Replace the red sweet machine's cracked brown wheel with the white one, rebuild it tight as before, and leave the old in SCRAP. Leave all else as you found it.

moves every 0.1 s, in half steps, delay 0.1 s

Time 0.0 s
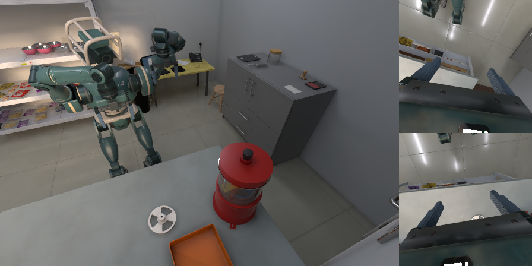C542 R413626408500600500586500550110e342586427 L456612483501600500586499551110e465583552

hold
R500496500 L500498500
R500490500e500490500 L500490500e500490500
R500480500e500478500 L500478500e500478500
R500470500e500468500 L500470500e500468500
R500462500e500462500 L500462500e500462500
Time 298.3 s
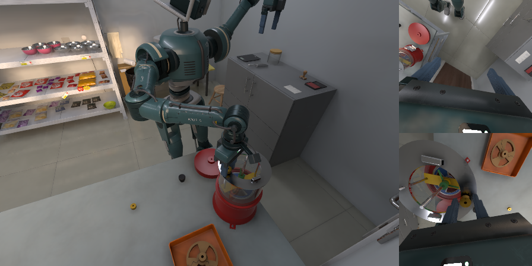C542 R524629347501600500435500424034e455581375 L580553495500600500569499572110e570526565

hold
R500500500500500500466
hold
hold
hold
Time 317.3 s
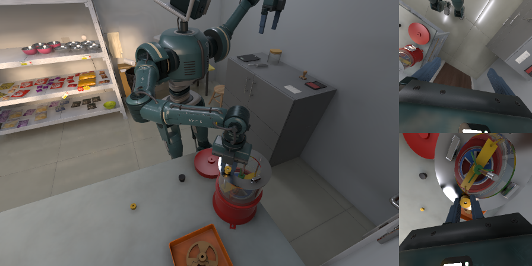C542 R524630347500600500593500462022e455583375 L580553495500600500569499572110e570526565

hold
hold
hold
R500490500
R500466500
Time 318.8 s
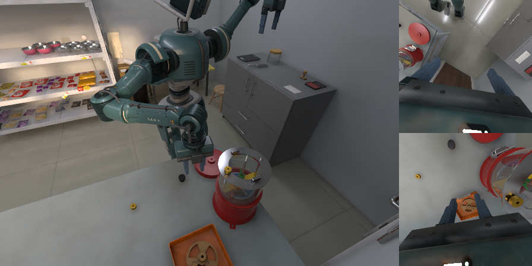C542 R493631347500600499595500532041e425584377 L580553495500600500569500572110e570526565

R421566500500434502500
R421566500500436502500
R421566498500438500500
R419566498500438500500
R419566500500438500500
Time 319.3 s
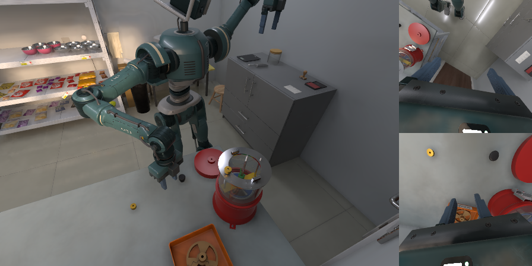C542 R471649347500600500558500581041e407585384 L580553495500600500569500572110e570526565

R419566500500436500500
R419568500500436500500
R421568498498436500500
R421566500498436500500
R419566500500436500500
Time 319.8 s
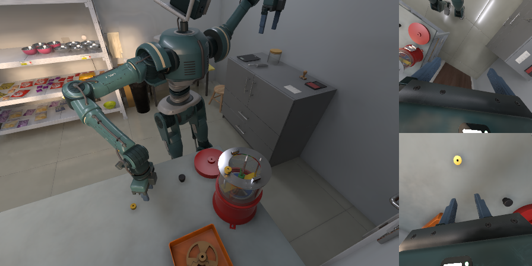C542 R449668347500600500502500600041e396583391 L580553495500600500569499572110e570526565

R425560499500442502500
R439550499500452502500
R457536499500464500500
R478518499
R494504501
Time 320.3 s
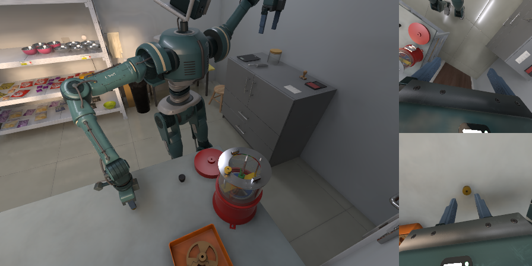C542 R431682346500600500454500589041e393583393 L580553495500600500569499572110e570526565

hold
hold
hold
R502518502
R502536502
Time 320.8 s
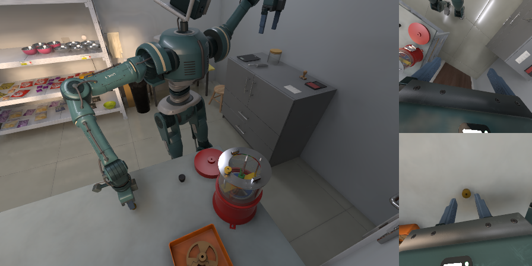C542 R430683346500600500453500588041e393583394 L580553495500600500569499572110e570526565

R500542502
R498540502
R500532502
R500520502
R500510500
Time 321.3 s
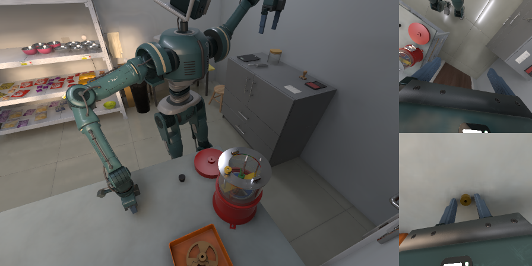C542 R430693347500600500453500588041e397587391 L580553495500600500569499572110e570526565

hold
hold
R500500500500498500460
hold
hold
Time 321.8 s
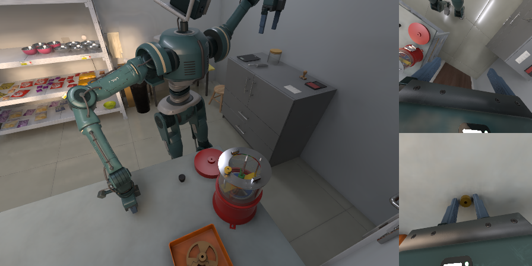C542 R430694347500600500452500588031e397588391 L580553495500600500569499572110e570526565

hold
hold
hold
R510484500500496500500
R525468502500490500500
R543452505498482500500
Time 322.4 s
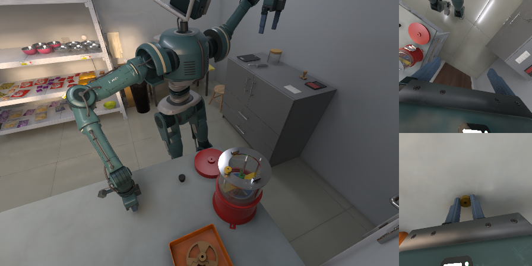C542 R432692347500600500450500587024e397587391 L580553495500600500569499572110e570526565

R562442509500472500500
R574432507500468500500
R578430508500466500500
R578428508500464500500
R576428508500466500500
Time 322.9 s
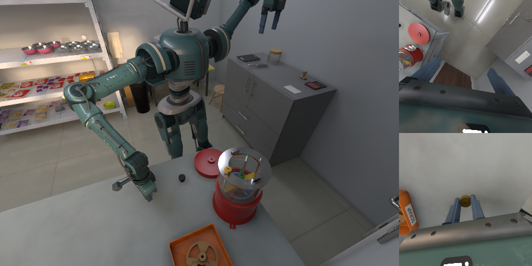C542 R450675349500600499428500570024e397585391 L580553495500600500569499572110e570525565

R576430510502466500500
R578430510502464500500
R578430508500466500500
R578430508500466500500
R578430508500466500500
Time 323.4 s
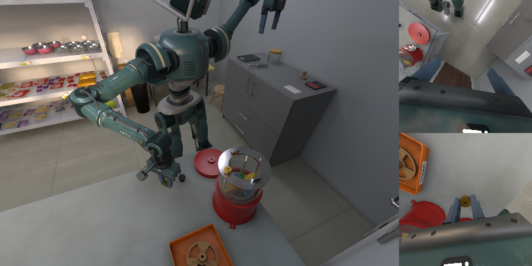C542 R471655352500600499409500543024e404587386 L580553495500600500569499572110e570525565

R578430508500466500500
R578428508500464500500e559496473
R576430508500464500500e561488474
R574434509500466500500
R572440509500466500500
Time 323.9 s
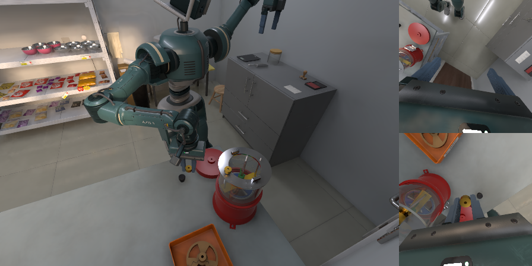C542 R493635354500600500400500510024e420587378 L580553495500600500569499572110e570525565

R572440509500466500500
R572442509500468500500
R578440508500470498500
R584442509500470500500
R587448511500468500500
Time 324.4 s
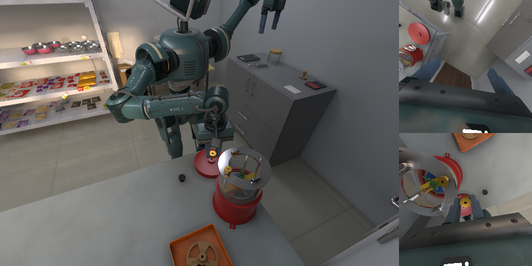C542 R513619357500600500402500479024e441583374 L580553495500600500569499572110e570526565

R591456510498466500500
R595468510498466498500
R597478511500468498500
R593490510500468500500
R584502509498468500500
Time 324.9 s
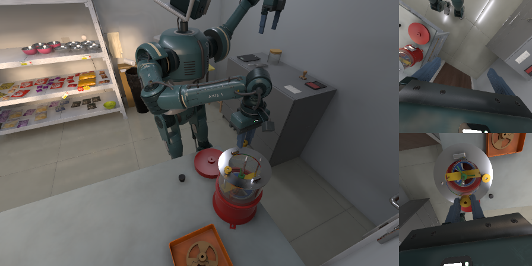C542 R539609360500600500414500449024e467577377 L580553495501600500569499572110e570526565

R568512508498476498500
R549520505500484498500
R537540502500486500500e533506519
R529558502500484500500
R516558500500490498500
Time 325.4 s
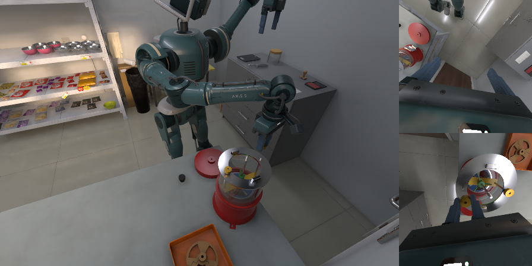C542 R555616362500600500426499433024e485575385 L580553495500600500569499572110e570526564

R506550499
R500530500
hold
hold
hold
R498500500
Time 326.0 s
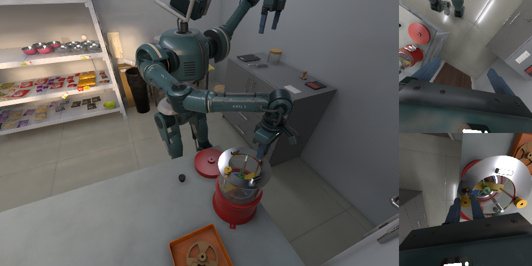C542 R556625362500600500428500431024e485580385 L580553495500600500569499572110e570526564

R498504498
R499508496
R499508496
R500508498
R500506498
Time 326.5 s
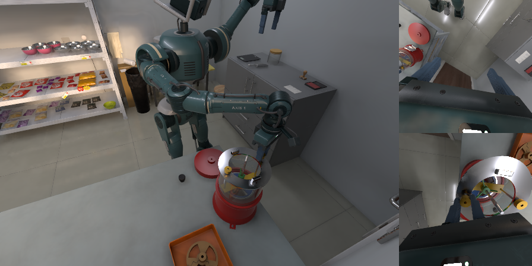C542 R556626361500600500428500431024e485581385 L580553495500600500569499572110e570526564

R500506500
R500508500
R500510500
hold
hold
